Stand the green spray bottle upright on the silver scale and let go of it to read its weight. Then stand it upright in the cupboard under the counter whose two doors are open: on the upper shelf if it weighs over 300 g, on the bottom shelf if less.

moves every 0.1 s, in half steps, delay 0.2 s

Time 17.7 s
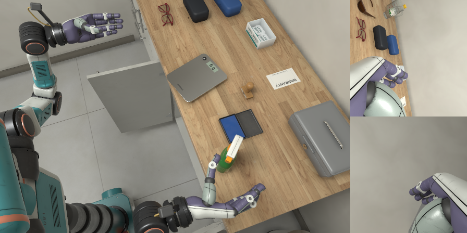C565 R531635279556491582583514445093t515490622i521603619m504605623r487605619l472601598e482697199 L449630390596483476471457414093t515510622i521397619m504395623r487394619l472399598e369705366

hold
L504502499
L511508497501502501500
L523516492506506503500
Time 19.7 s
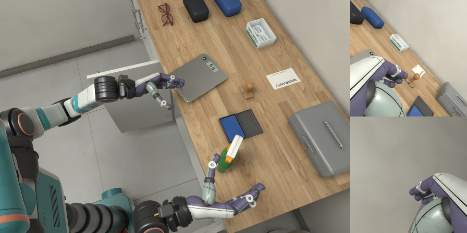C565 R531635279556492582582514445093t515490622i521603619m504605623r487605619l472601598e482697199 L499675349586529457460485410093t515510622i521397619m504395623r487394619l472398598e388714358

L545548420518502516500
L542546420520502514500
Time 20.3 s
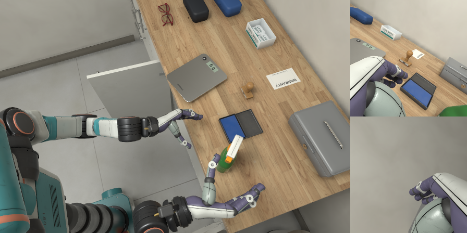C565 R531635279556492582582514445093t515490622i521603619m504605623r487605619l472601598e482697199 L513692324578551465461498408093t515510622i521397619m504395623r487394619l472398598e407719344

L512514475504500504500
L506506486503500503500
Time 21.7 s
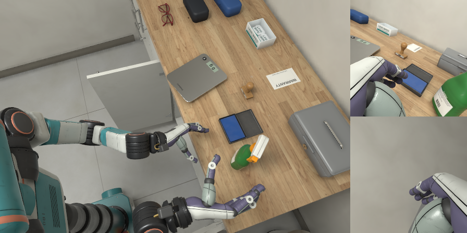C565 R531635278556492582582514445093t515490622i521603619m504605623r487605619l472601598e482697199 L516696317576556468461500408093t515510622i521397619m504395623r487394619l472398598e411719339

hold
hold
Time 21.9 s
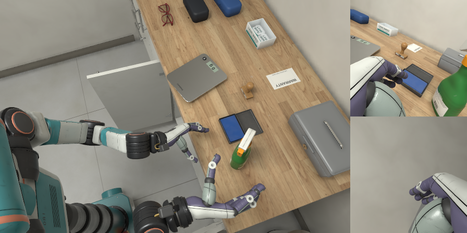C565 R531635279556491582583514445093t515490622i521603619m504605623r487605619l472601598e482697199 L516696317576556468461500408093t515510622i521397619m504395623r487394619l472398598e411719339

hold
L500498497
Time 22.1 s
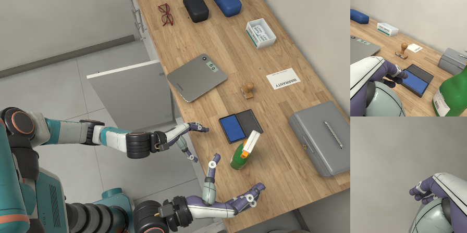C565 R532635279556492582583514445093t515490622i521603619m504605623r487605619l472601598e482697199 L516696317576556468461500408093t515510622i521397619m504395623r487394619l472398598e411719339

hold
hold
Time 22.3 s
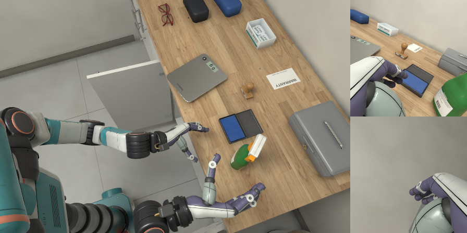C565 R531635279556491582583514445093t515490622i521603619m504605623r487605619l472601598e482697199 L517695317576556468461500408093t515510622i521397619m504395623r487394619l472398598e411719339

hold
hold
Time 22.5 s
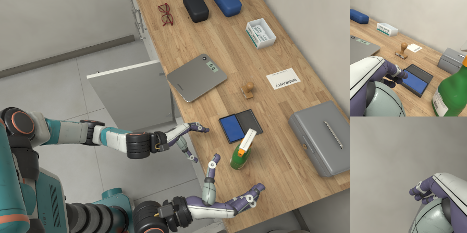C565 R531635279556491582583514445093t515490622i521603619m504605623r487605619l472601598e482697199 L517695317576556468461500408093t515510622i521397619m504395623r487394619l472398598e412719339

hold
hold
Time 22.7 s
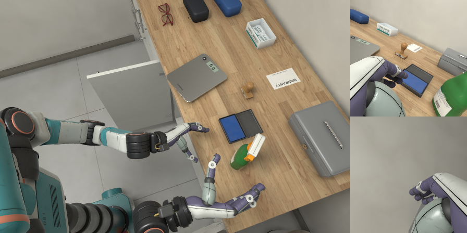C565 R531635279556492582583514445093t515490622i521603619m504605623r487605619l472601598e482697199 L517695317576556468461500408093t515510622i521397619m504395623r487394619l472398598e412719339

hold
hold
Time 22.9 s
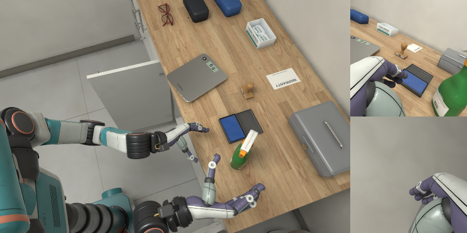C565 R531635279556492582583514445093t515490622i521603619m504605623r487605619l472601598e482697199 L517695317576556468461500408093t515510622i521397619m504395623r487394619l472398598e412719339

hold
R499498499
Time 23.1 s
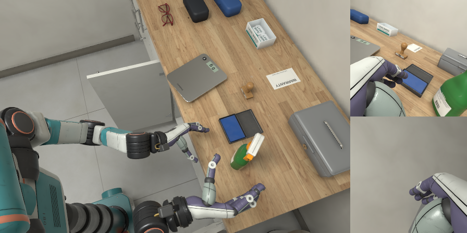C565 R532635279556492582583514445093t515490622i521603619m504605623r487605619l472601598e482697199 L517695317576556468461500408093t515510622i521397619m504395623r487394619l472398598e412719339

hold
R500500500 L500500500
